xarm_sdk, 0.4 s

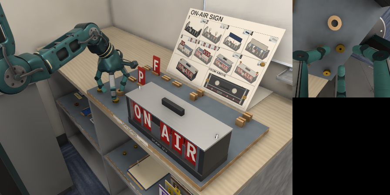R 338 162 72, -5 -2 -100, -95 -32 5, 57, tips 0 -37 153, 32 18 153, -32 18 153. Base. Camera 220 -598 555, 25 78 -57, 94 -34 -6
arm.set_servo_cartesian([338.3, 161.8, 72.5, 177.0, -0.2, -71.2])
arm.set_gripper_position(327)
arm.move_thumb(0.0, -36.5, 152.6)
arm.move_index(31.9, 18.4, 152.6)
arm.move_middle(-31.8, 18.3, 152.7)
base.move(0.0, 0.0, 0.0)

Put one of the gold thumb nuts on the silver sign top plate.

arm.set_servo_cartesian([339.9, 162.1, 44.5, 176.9, -0.1, -71.2])
arm.set_gripper_position(209)
arm.move_thumb(0.0, -24.2, 152.6)
arm.move_index(20.8, 12.4, 152.6)
arm.move_middle(-20.6, 12.2, 152.6)
base.move(0.3, 0.0, 0.0)
